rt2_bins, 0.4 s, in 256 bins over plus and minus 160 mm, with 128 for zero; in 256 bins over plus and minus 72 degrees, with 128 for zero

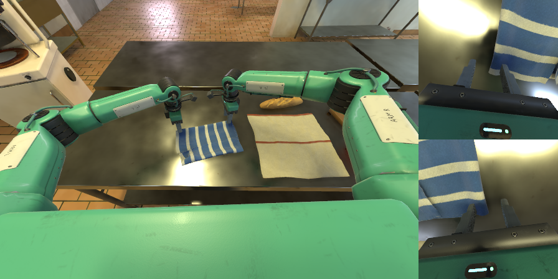R 647 -113 32, -3 1 -100, 98 19 -2, 47. L 595 131 34, -2 -1 -100, -98 -20 2, 46. Base. Camera 129 -2 586, 57 -2 -82, -3 -100 0

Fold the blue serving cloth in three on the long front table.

0 128 128 125 128 128 128 146 128 128 125 128 128 128 148 128 128 128
